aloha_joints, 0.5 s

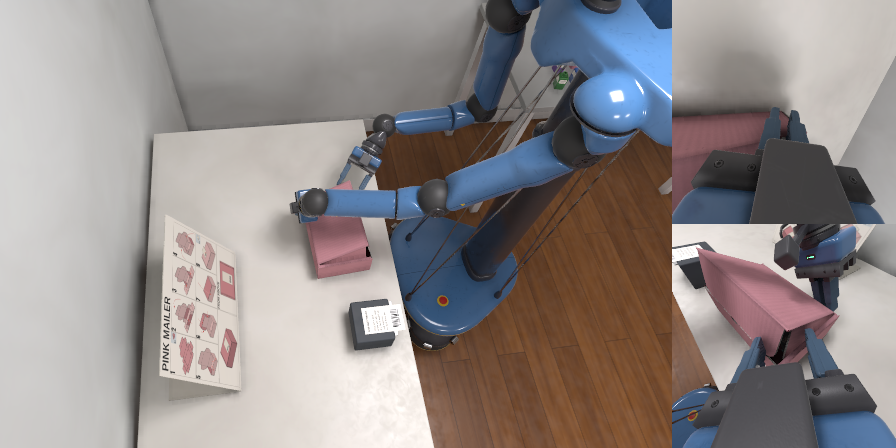R joints -1 -13 105 53 -52 -78, 488 -65 893, 61 64 -47, 79 -58 22, 58. L joints -15 37 46 26 -69 11, 650 -37 850, 14 -47 -87, 0 -88 47, 14. Torso joints 724. Base. Camera 761 772 2180, -14 -48 -87, -98 19 5
[-0.269, 0.644, 0.806, 0.458, -1.198, 0.192, 0.15, -0.026, -0.228, 1.824, 0.918, -0.914, -1.370, 0.62, 0.724, 0.000, 0.000, 0.000]

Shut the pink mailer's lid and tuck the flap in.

[-0.217, 0.543, 1.137, 0.441, -1.440, 0.244, 0.15, 0.073, -0.308, 1.944, 0.943, -1.017, -1.402, 0.62, 0.724, 0.000, 0.000, 0.000]
